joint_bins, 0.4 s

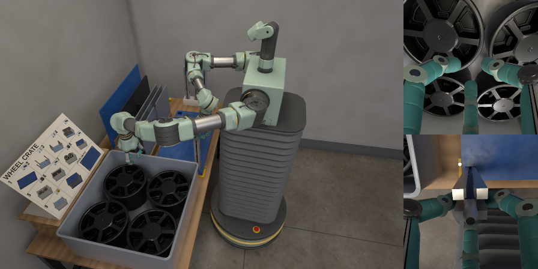R joints 95 -12 -103 115 -131 98 35, 306 125 943, 19 0 -98, -45 -89 -9, 14, tips 0 -22 145, 19 11 145, -1 0 144. L joints 99 43 -116 72 -103 87 -139, 584 357 948, 0 0 -100, -76 -65 0, 29, tips 0 23 146, 20 -11 147, -20 -11 147. Torso joints 404. Base. Camera 8 1088 1892, 21 -70 -68, -96 -26 -3

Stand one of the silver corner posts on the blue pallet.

132 128 132 129 133 130 126 34 128 103 143 151 152 148 118 136 135 128 128 128 128 128 128 128 54 128 128 128 128 128 128 128 128 128 128 128 128 128
